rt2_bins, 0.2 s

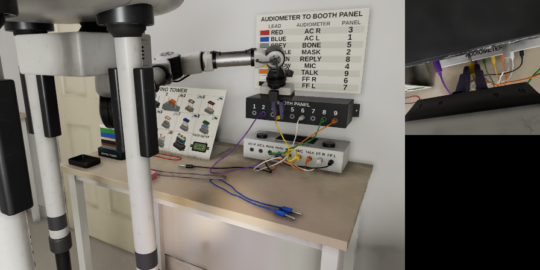R 809 -211 193, 30 -1 -95, 0 -100 1, 13. Base. Camera -361 -603 438, 82 51 -26, 52 -85 -1

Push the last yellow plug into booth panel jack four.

0 132 128 128 128 128 128 254 128 128 128
